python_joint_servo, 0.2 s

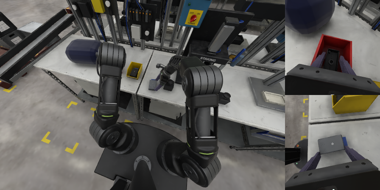R joints -44 53 -37 87 37 56 76, 537 52 33, -6 34 -94, 99 17 0, 95. L joints -20 46 -59 97 52 11 150, 633 492 41, 50 36 -79, 59 -81 0, 56. Torso joints 595. Camera 38 22 687, 48 15 -86, 30 -95 0
right.servo_j([-0.769, 0.929, -0.646, 1.520, 0.640, 0.972, 1.330])
right.gripper.move(0.095)
left.servo_j([-0.342, 0.804, -1.033, 1.686, 0.906, 0.200, 2.626])
left.gripper.move(0.056)
torso.move(0.595)

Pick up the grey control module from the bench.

right.gripper.move(0.090)
left.servo_j([-0.466, 0.787, -1.177, 1.706, 0.867, 0.290, 2.684])
left.gripper.move(0.096)
